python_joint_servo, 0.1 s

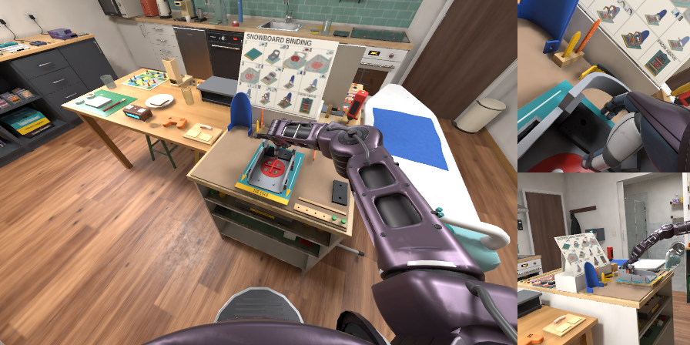R joints 87 10 -118 52 64 -53 83, 678 -86 57, 1 0 -100, 93 -37 1, 63, tips 13 1 104, 20 77 105, 5 77 105, -8 35 53, -18 33 48. Torso joints 717. Base. Head 0 50. Camera 129 -1 573, 64 0 -77, 0 -100 0
arm.servo_j([1.513, 0.180, -2.066, 0.913, 1.125, -0.929, 1.456])
arm.gripper.move(0.063)
arm.move_thumb(0.013, 0.001, 0.104)
arm.move_index(0.020, 0.077, 0.105)
arm.move_middle(0.005, 0.077, 0.105)
arm.move_ring(-0.008, 0.035, 0.053)
arm.move_little(-0.018, 0.033, 0.048)
torso.move(0.717)
base.move(0.000, 0.000, 0.000)
head.move(0.004, 0.878)

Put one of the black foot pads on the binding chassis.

arm.move_index(0.020, 0.078, 0.105)
arm.move_middle(0.005, 0.078, 0.105)
arm.move_ring(-0.008, 0.034, 0.055)
arm.move_little(-0.018, 0.033, 0.050)
